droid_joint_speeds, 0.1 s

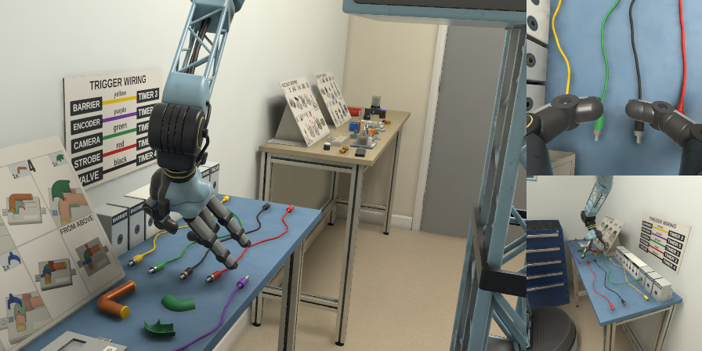R joints 36 92 37 119 50 -77 106, 512 -75 934, 16 -47 -87, -98 3 -20, 22, tips 0 -24 158, 30 125 157, 0 22 160, -30 125 156. Torso joints 916. Camera 48 921 1350, 28 -93 -25, -95 -30 6

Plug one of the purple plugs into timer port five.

[-0.08, 0.08, 0.05, 0.15, 0.29, -0.08, 0.02, 0.85, 0.000, 0.000, 0.000, 0.000, 0.000, 0.000, 0.000, 0.000, 0.000, 0.000, 0.000, 0.000, 0.000]
